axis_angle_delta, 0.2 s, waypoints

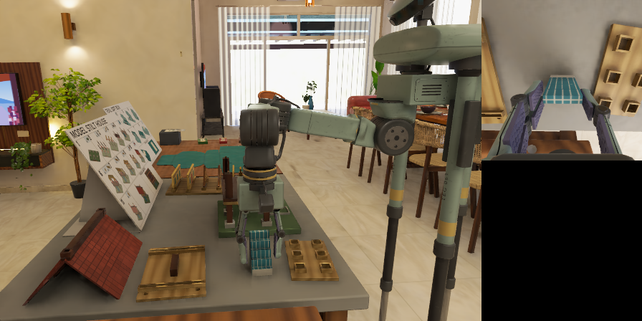R 662 370 44, 0 0 -100, -100 -2 0, 56. Base. Camera 742 996 384, -7 -97 -24, -100 7 -2

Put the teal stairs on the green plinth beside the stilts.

position: -0.1 0.0 -0.7; rotation: 0.71 -0.31 0.64 0.3
base: 0.0 0.0 0.0
